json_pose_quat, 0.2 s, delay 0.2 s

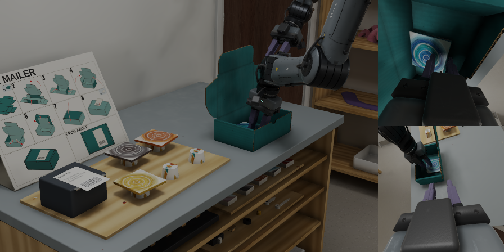R 524 -166 1045, 0 78 -62, 100 0 -1, 31. L 441 48 871, 22 -1 -97, -97 0 -22, 30. Base. Camera -485 1524 1548, 59 -72 -36, -77 -63 1
{"right": {"position": [0.524, -0.166, 1.045], "rotation": [0.310, -0.638, -0.634, -0.306], "gripper": 0.031}, "left": {"position": [0.441, 0.048, 0.871], "rotation": [0.078, -0.702, 0.703, -0.081], "gripper": 0.030}, "base": [0.000, 0.000, 0.000]}

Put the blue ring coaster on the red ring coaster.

{"left": {"position": [0.435, 0.048, 0.876], "rotation": [0.032, -0.705, 0.707, -0.035]}}
